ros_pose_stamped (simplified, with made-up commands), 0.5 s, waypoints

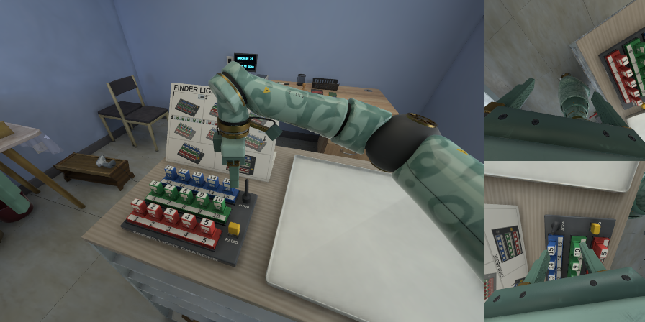R 521 -32 151, 0 1 -100, -99 13 0, 58. L 380 377 231, 0 0 -100, 34 -94 0, 110. Base. Head -7 39. Camera 175 -10 469, 78 -9 -62, -11 -99 0
right_pose: {position: {x: 0.5207, y: -0.0318, z: 0.1507}, orientation: {x: -0.661, y: 0.751, z: 0.004, w: 0.002}}
right_gripper: {position: 0.0583}
left_pose: {position: {x: 0.3798, y: 0.3771, z: 0.2311}, orientation: {x: -0.985, y: -0.173, z: 0.002, w: 0.002}}
left_gripper: {position: 0.1100}
base: {forward: 0.0000, left: 0.0000, turn_left: 0.000}
head: {pan: -0.114, tilt: 0.674}

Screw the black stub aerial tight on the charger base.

right_pose: {position: {x: 0.5092, y: 0.0004, z: 0.1576}, orientation: {x: -0.927, y: 0.374, z: 0.002, w: 0.001}}
right_gripper: {position: 0.0713}
left_pose: {position: {x: 0.3792, y: 0.3768, z: 0.2316}, orientation: {x: -0.985, y: -0.173, z: 0.002, w: 0.002}}
base: {forward: 0.0001, left: -0.0006, turn_left: 0.000}
